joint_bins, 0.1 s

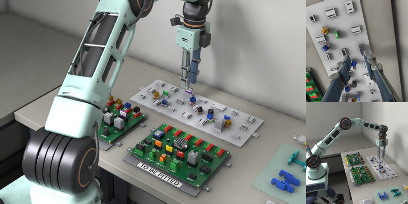R joints -19 48 -13 64 10 70 94, 640 129 71, -1 -1 -100, 100 5 -1, 33. Torso joints 313. Base. Camera -336 -493 749, 66 51 -55, 63 -78 3

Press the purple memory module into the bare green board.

128 131 128 124 128 129 129 60 128 128 128 128
